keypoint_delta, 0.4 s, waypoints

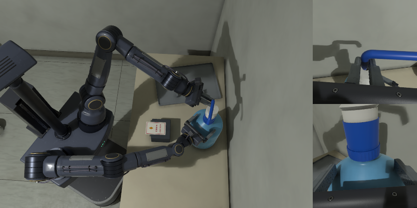R 228 1330 516, 71 20 67, 69 0 -73, 110. L 229 1132 543, 82 52 -22, -27 2 -96, 14. Base. Camera 1565, -2 90 43, 100 2 0

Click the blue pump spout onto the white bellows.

R500501500500499500500500501 L503514493506495508500494480 B500500500
